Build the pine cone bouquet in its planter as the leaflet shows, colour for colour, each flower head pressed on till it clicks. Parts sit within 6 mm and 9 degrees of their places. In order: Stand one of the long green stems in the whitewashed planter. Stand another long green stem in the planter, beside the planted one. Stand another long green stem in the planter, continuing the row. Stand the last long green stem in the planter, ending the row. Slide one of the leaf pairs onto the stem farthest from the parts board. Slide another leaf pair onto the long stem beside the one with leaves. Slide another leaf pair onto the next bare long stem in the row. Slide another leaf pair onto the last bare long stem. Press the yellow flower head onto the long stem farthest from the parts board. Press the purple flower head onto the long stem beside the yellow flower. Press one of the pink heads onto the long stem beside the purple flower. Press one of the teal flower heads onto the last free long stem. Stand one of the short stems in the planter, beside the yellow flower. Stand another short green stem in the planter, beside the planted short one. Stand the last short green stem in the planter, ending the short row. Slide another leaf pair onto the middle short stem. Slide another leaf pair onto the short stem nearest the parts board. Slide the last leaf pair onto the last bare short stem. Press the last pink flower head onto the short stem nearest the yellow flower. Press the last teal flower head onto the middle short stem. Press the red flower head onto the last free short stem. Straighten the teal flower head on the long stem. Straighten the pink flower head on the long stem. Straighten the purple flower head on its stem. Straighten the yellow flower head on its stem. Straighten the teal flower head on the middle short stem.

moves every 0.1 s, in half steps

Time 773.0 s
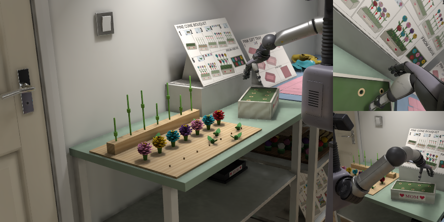C516 R595605740500600500447500585081t513490603i518589604m503590605r489590602e672540686

R499498499
hold
Ri501500500r500491501
Rm501500500r500464495
Ri502500500m502500500r502447473
Rr502457456
Rr502481464
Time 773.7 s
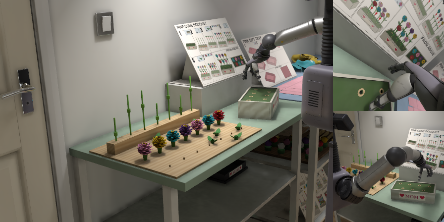C516 R595605740500600500447500585081t513490603i520589604m505590605r491536577e672540686

Rr501496482
Rr500499494
Rr500500495
R500496497
R500486497r500501498e500486500
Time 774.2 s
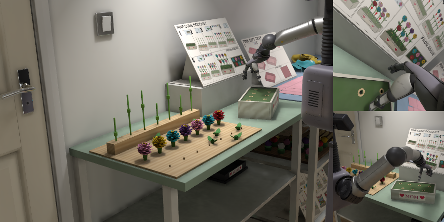C516 R595605740500600500447500585081t513489603i520589604m505590605r491533556e672540686

R500472497e500472500
R500456497e500456500
R497444497e500448500
R497430497e501442499
R499430499e501442499
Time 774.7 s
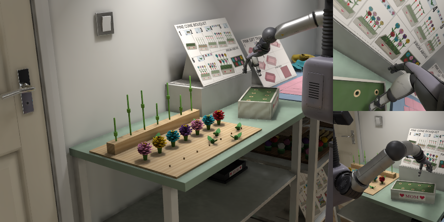C516 R595596740500600500447500585081t513489603i520589604m505590605r491534556e672532686

R500434497e501442499
R500442497e500444500
R499442499e500444500
R499444499e500444500
R499444499e500444500
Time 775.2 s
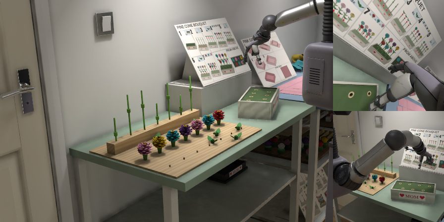C516 R595584740500600500447500585081t513489603i520589604m505590605r491534556e672520686

R500444497e500444500
R500444497e500444500
R498442496e500444500
R497442497e500444500
R497442497e500444500
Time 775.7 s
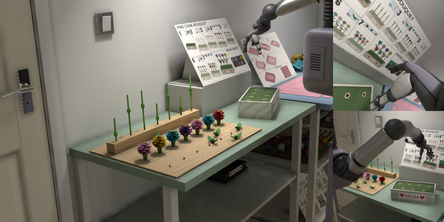C516 R595572740500600500447500585081t513489603i520589604m505590605r491534556e672509686

R499446499e500444500
R500454497e499446501
R500466497e499456501
hold
hold
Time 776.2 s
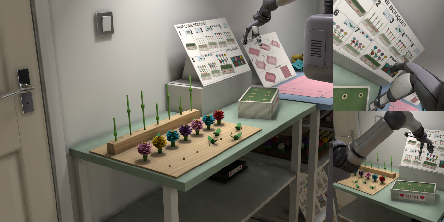C516 R595563740500600500447500585081t513489603i520589604m505590605r491534556e672499686

hold
hold
B500502504
B499506513
B497511527
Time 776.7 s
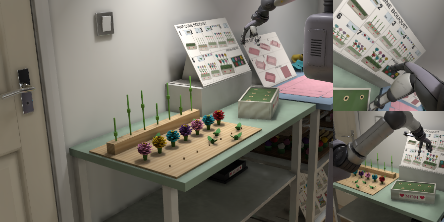C516 R591563738500600500445500583081t513489603i520589604m505590605r491534556e670498686

B496516540
B495522553
B494526563
B492529571
B491531576
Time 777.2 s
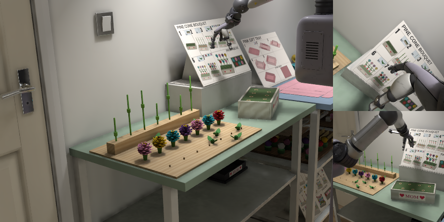C516 R558563718500600500430500572081t513489603i520589604m505590605r491534556e644498681

B491533579
B491533579
B491531577
B492529572
B493526565
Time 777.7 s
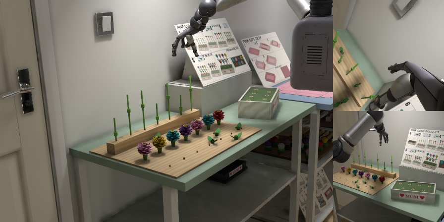C516 R517563676500600500413500550081t513489603i520589604m505590605r491534556e610498665

B494523555
B495518544
B497513531
B499507517
hold
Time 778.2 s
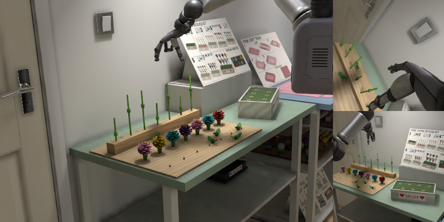C516 R501563651500600500407500537081t513489603i520589604m505590605r491534556e595498653

hold
hold
hold
hold
hold
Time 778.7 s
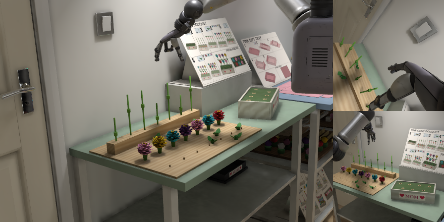C516 R501563652500600500407500537081t513489603i520589604m505590605r491534556e595498653

hold
hold
hold
hold
R500496494
hold
hold
R501498496
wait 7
R499496501500502503500
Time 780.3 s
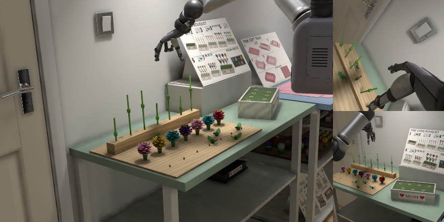C516 R501563651500600500407500537081t513489603i520589604m505590605r491534556e595498653

R495492506502502507500
R489486512503504511500
R484480515505506518500e506500503
R478474521506508524500e509502505
R476468524506508529500e512502508
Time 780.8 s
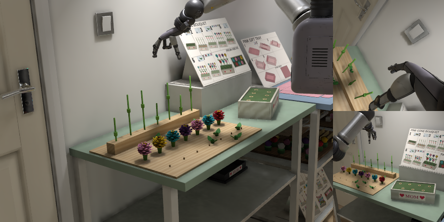C516 R499560654491600502409491540081t513489603i520589604m505590605r491534556e596498653

R472462526505506534500e512500508
R470456524504504538500e515498508
R470450521502502542500
R473446516501498544500e519500509
R475442507498492544500e522500509
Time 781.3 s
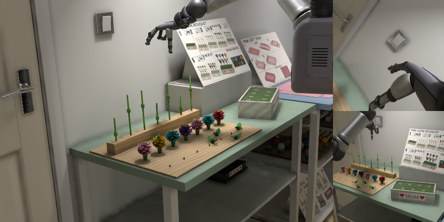C516 R491551659465593505416466542081t513489603i520589604m505590605r491534556e599498655

R480444498495486541500e522502509
R487448488492480539500e523502510
R495456479489474533500e525502511
R504466471486470525500e525504514
R515480465485466514500e525506514
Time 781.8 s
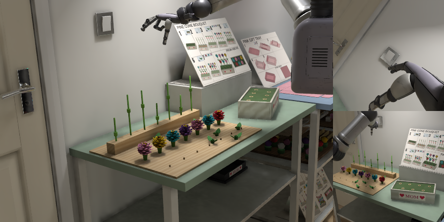C516 R488541657442581492422447533081t513489603i520589604m505590605r491534556e604498657

R525496463485466505500e526506513
R536510465484466494500
R545526471486470482500
R554540479487474472500e528506511
R560552490491482465500e526506513
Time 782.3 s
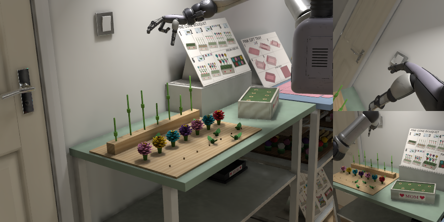C516 R496543650450582471413454520081t513489603i520589604m505590605r491534556e609499659

R565560505495490458500e526508513
R569564519499500453500e525508511
R570566533503508452500e525508509
R568562544507516453500e523508510
R565558556512524457500e522508509
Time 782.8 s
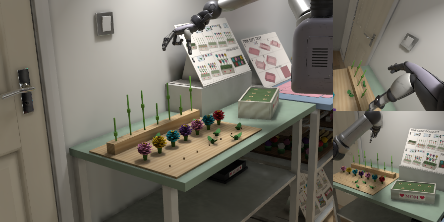C516 R510557655478592469403483520081t513489603i520589604m505590605r491534556e614501662

R563552565515530460500e520508507
R559542569518534465500e519506506
R554534572521536471500e517506505
R548526570521536476500e514506505
R540518566522536482500e514506505
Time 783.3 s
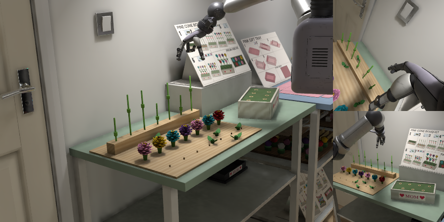C516 R523566670495599484409503541081t513489603i520589604m505590605r491534556e619502663

R536512562519534488500e512506505
R529506555518530492500e510504504
R522502547518526495500e509502502
R518500537514520496500e506502503
R514498526513516498500e504502501
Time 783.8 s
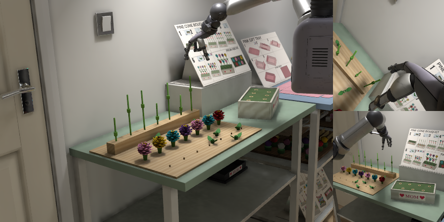C516 R529568682500600497420502560081t513489603i520589604m505590605r491534556e621503664

R509498516
hold
hold
hold
hold
R492510503t500508501i500489501m500492500
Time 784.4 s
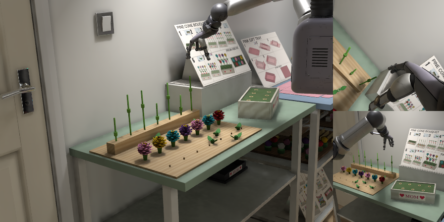C516 R530568684500600500422500563081t513489603i520589604m505590605r491534556e621504664

R482524511t500512501i500485501m500488500
R467538524t500512501i500487500m500488500
R458546532t500512500i500489500m500488500
R461552529t500512500i500495500m500488500
R471554520t500505500i500495500m500495500
